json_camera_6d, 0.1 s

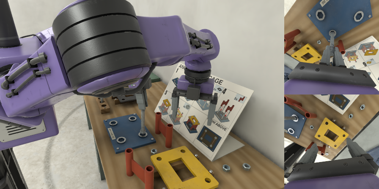R 152 67 568, 1 90 43, 92 16 -35, 94. L 4 44 765, 16 92 37, 38 -40 83, 15. Base. Camera 538, -1 -90 -43
{"right": {"position": [0.152, 0.067, 0.568], "rotation": [0.388, -0.400, 0.830, 0.922, 0.161, -0.353], "gripper": 0.094}, "left": {"position": [0.004, 0.044, 0.765], "rotation": [-0.909, -0.007, 0.416, 0.383, -0.401, 0.832], "gripper": 0.015}, "base": [0.000, 0.000, 0.000]}

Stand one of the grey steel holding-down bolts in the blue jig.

{"right": {"position": [0.152, 0.067, 0.568], "rotation": [0.388, -0.401, 0.830, 0.922, 0.160, -0.354], "gripper": 0.094}, "left": {"position": [0.003, 0.045, 0.765], "rotation": [-0.909, -0.007, 0.416, 0.384, -0.401, 0.832], "gripper": 0.000}, "base": [0.000, 0.000, 0.000]}
